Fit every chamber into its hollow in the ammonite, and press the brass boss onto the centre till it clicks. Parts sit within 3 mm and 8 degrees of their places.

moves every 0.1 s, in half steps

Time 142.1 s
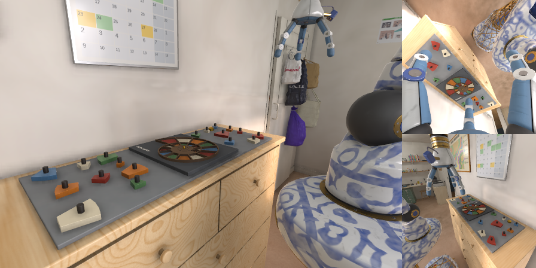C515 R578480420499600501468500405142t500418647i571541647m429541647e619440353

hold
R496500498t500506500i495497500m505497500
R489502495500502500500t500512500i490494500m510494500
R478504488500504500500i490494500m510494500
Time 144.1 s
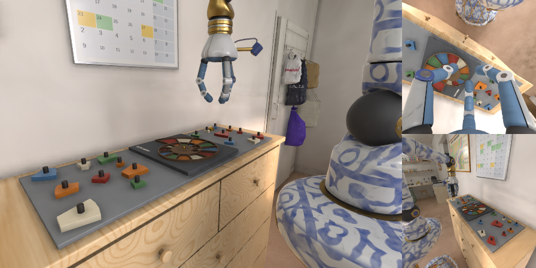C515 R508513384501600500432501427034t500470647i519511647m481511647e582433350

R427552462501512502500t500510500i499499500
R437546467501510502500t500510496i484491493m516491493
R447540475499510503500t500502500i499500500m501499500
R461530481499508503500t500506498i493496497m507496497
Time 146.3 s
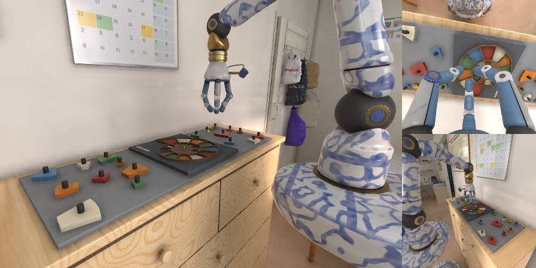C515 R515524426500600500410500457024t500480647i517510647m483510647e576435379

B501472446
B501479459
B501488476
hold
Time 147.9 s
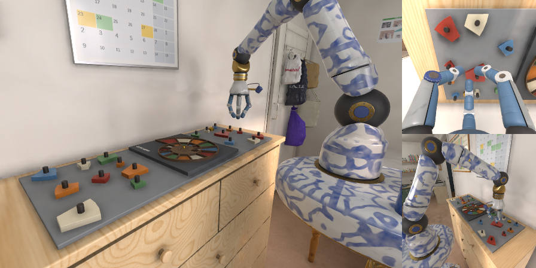C515 R543540477500600499405500469024t500480647i517510647m483510647e571444409

R533536574
R522522543503498501500
R510514522
R503510508
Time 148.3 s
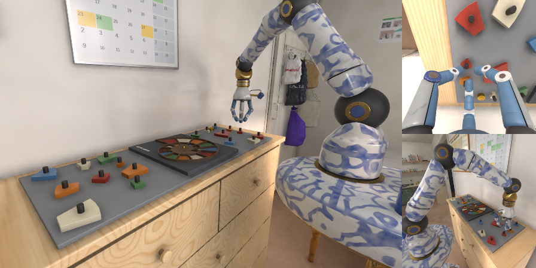C515 R548546488500600500405500468024t500480647i517510647m483510647e569449417

R499508503
R500504500
R500502500
hold
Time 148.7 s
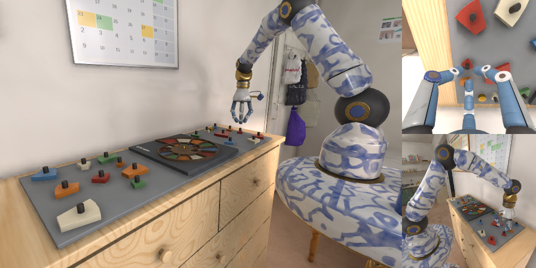C515 R548547488500600500405500468024t500480647i517510647m483510647e569449417

hold
hold
R501510502
R502522506
R502530506501502502500
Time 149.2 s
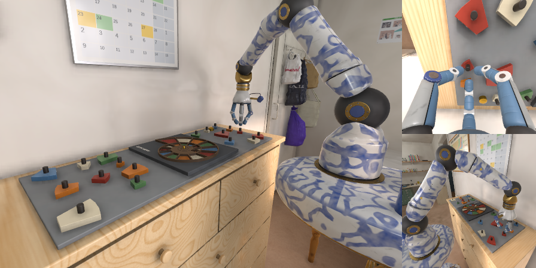C515 R548550489500600500405500468024t500480647i517510647m483510647e569450418

R502532503
R503528501e488510508
R500524500t500503500i497498500m503498500
R500516500t500505500i495497500m505497500
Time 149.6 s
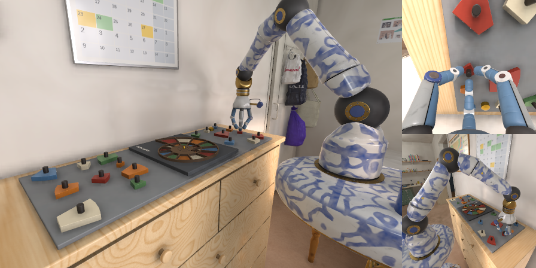C515 R548556489499600501405500469021t500481647i516509647m484510647e567452420

R500508500t500505500
R500504500t500505500i495497500m505497500
Rt500505500i495497500m505497500
Rt500505500i495497500m505497500
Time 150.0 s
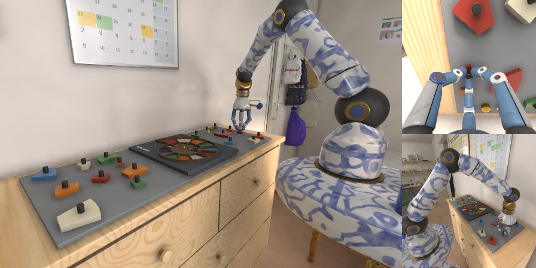C515 R548557489499600501405500469010t500487647i511506647m489507648e566452421

Rt500500499i495497499m501499499
Rt500503498i495497497m505497497
Rt500507496i492495494m510494494
R500498500
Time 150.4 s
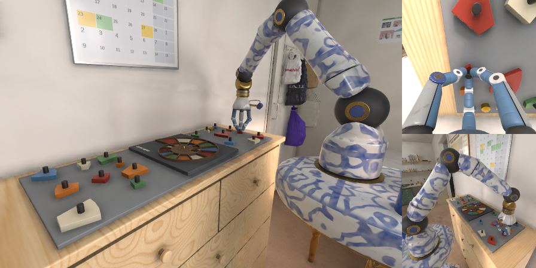C515 R548557489499600501405500469008t500487647i509505647m490506647e566452421

R500490500m509495495
R499480498i493496496
R493464490500498500500
R484452479500496500500
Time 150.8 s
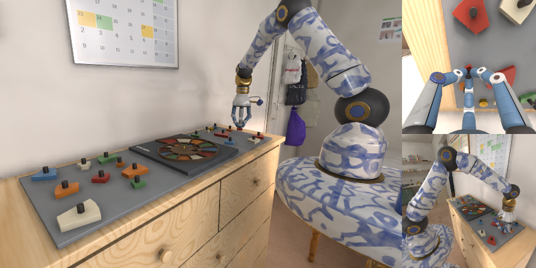C515 R547551488499600501405500468008t500487646i509505646m490506647e567451419

R469450461500490500500
R454456442499486498500
R438470421499482498500
R426484407498478501500
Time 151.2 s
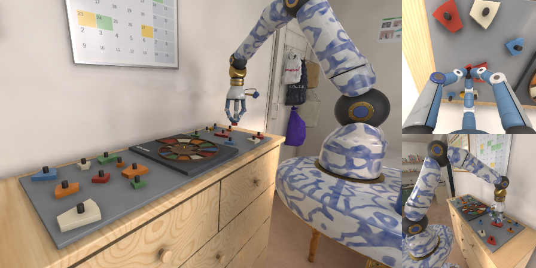C515 R537544474500600501409500458007t500487646i509505646m490506647e569445410

R423494402498476501500
R423498402500478500500t500508497i492496496m509494495
R420500402500478500500e487492456
R422500401497478499500
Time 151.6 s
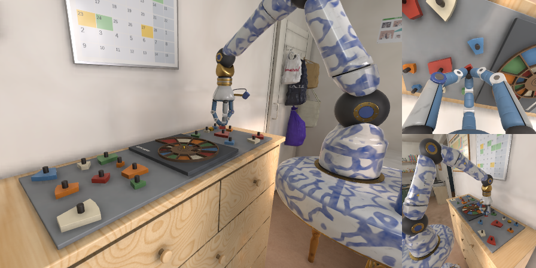C515 R520543454499600501417500444007t500488647i509506646m490506647e568442400

R422498401497476499500i491495495
R423500402498476501500
R423500402498478501500t500508496i491494495m510493494
R422500405500478500500i490494494m511493493
